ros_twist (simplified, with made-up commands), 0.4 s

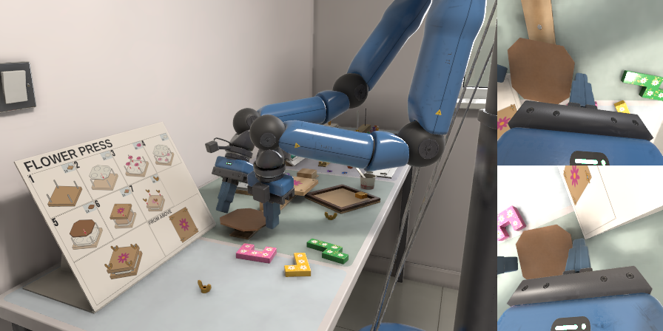R 570 188 48, 21 42 -88, 89 -45 0, 0. L 437 245 43, -1 -21 -98, -89 44 -8, 0. Base. Camera 300 1164 443, 19 -94 -27, -98 -20 -2

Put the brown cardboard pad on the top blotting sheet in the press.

right_twist: {linear: {x: -0.013, y: 0.007, z: -0.007}, angular: {x: 0.00, y: 0.00, z: 0.00}}
right_gripper: {position: 0.000}
left_twist: {linear: {x: 0.013, y: -0.007, z: -0.007}, angular: {x: 0.00, y: 0.00, z: 0.00}}
left_gripper: {position: 0.000}
cmd_vel: {linear: {x: 0.000, y: 0.000}, angular: {z: 0.000}}
